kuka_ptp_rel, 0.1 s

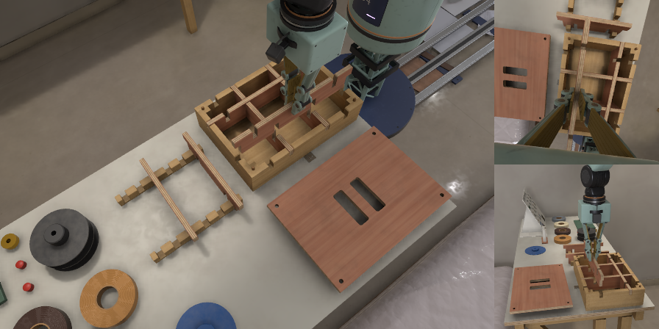R joints -21 32 119 -1 29 21, 639 235 980, 1 0 -100, 1 -100 0, 11. Torso joints 147. Camera 997 595 1659, -24 -39 -89, -81 59 -4

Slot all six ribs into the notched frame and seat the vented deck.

PTP_REL {A1 -0.03, A2 0.17, A3 0.26, A4 0.01, A5 -0.47, A6 0.01}
GRIP(0.2)
